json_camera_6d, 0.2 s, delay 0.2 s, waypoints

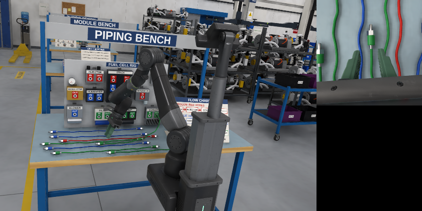R -305 176 1654, -46 88 8, -43 -31 85, 30. Base. Camera 753, 11 -95 -30
{"arm": {"position": [-0.305, 0.176, 1.654], "rotation": [-0.775, -0.359, -0.520, -0.428, -0.307, 0.850], "gripper": 0.030}, "base": [0.000, 0.000, 0.000]}

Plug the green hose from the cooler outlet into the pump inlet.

{"arm": {"position": [-0.333, 0.217, 1.659], "rotation": [-0.803, -0.356, -0.478, -0.380, -0.313, 0.870], "gripper": 0.030}, "base": [0.000, 0.000, 0.000]}
